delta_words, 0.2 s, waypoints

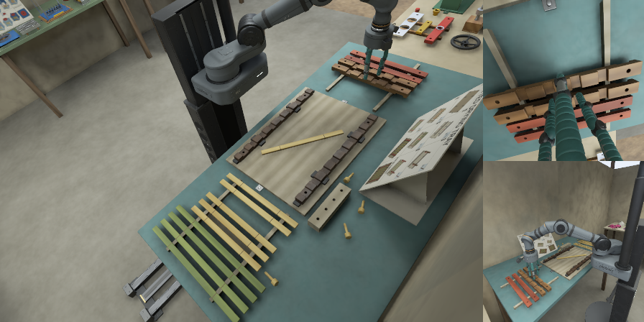R 418 824 1046, -1 100 0, -96 -1 28, 53. Base. Camera 869, -15 78 61, 98 18 0

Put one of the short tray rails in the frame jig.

R right 1 down 1 tipaway 0 B500500500
